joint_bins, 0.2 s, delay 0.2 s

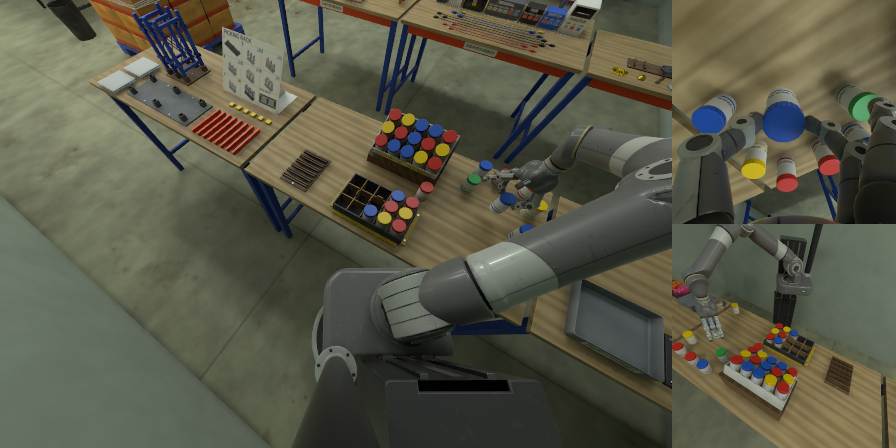R joints 75 53 38 81 -50 66 -71, 472 -501 147, 5 1 -100, 92 38 5, 47, tips 0 -36 175, 30 106 171, 0 34 178, -30 106 172. Torso joints 869. Base. Camera 3 156 858, 45 0 -89, 0 -100 0

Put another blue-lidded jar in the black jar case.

127 113 134 154 133 116 150 54 128 128 128 128 128 128 128 128 128 128 126 128 128 128 128 128
